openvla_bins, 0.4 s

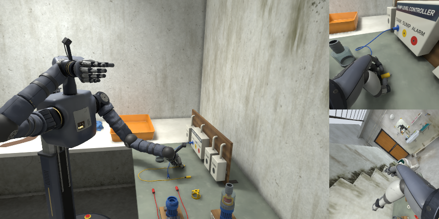R -201 -152 766, 100 0 0, 0 25 -97, 96, tips 15 -12 123, 21 106 124, 4 106 125, -13 107 122, -28 104 102. L 116 367 1432, 53 78 34, 21 27 -94, 13, tips 17 -27 106, 18 -67 108, 6 -44 74, -10 -40 66, -22 -39 59. Base. Camera 748, 2 -96 -27

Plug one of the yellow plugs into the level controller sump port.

128 128 128 128 128 128 255 128 128 128 128 128 128 128 128 128 128 128 128 128 128 128 128 138 132 128 127 130 35 128 128 128 128 128 128 128 128 128 128 128 128 128 128 128 128 128 128
